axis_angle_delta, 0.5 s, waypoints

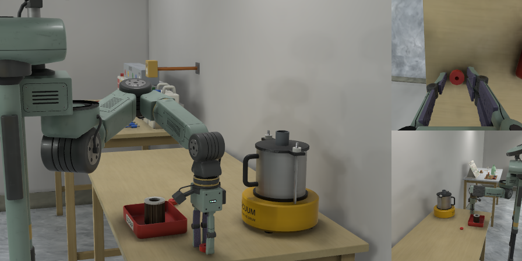R 540 -43 23, 0 0 -100, -10 99 0, 44. Base. Camera 153 -1314 557, 27 95 -19, 96 -27 0

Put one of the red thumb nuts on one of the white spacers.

position: 0.0 0.0 0.0; gripper: 2.3
base: 0.0 0.0 0.0
